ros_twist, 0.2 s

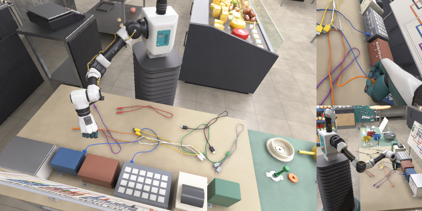R 489 -533 92, -6 -21 -98, 95 30 -12, 0, tips 18 37 106, 19 54 108, 7 44 68, -10 41 60, -21 41 54. Base. Camera 1044 -401 910, -61 26 -75, 32 95 7

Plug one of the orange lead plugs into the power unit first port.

twist: {linear: {x: 0.134, y: 0.167, z: -0.018}, angular: {x: -0.09, y: 0.08, z: 0.68}}
gripper: {position: 0.000}
thumb: {thumb_x: 0.000, thumb_y: 0.000, thumb_z: 0.000}
index: {index_x: 0.000, index_y: 0.000, index_z: 0.000}
middle: {middle_x: 0.000, middle_y: 0.000, middle_z: 0.000}
ring: {ring_x: 0.000, ring_y: 0.000, ring_z: 0.000}
little: {little_x: 0.000, little_y: 0.000, little_z: 0.000}
cmd_vel: {linear: {x: 0.000, y: 0.000}, angular: {z: 0.00}}
